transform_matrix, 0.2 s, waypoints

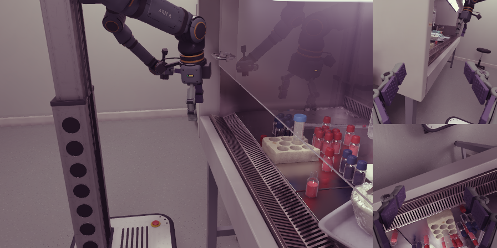R 286 -284 954, 9 16 -98, 31 93 18, 94. L 273 291 938, 34 -94 8, -93 -33 14, 94. Camera 161 -1139 1249, 10 92 -37, 99 -12 -2
right matrix: -0.945 0.313 0.090 0.286 0.324 0.932 0.165 -0.284 -0.032 0.185 -0.982 0.954; gripper: 0.094
left matrix: 0.105 -0.934 0.342 0.273 0.121 -0.329 -0.937 0.291 0.987 0.139 0.078 0.938; gripper: 0.094

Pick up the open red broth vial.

right matrix: -0.537 0.726 0.429 0.352 0.842 0.431 0.324 -0.317 0.050 0.535 -0.843 0.909; gripper: 0.084
left matrix: -0.055 -0.857 0.513 0.250 0.313 -0.503 -0.806 0.197 0.948 0.116 0.295 0.904; gripper: 0.079
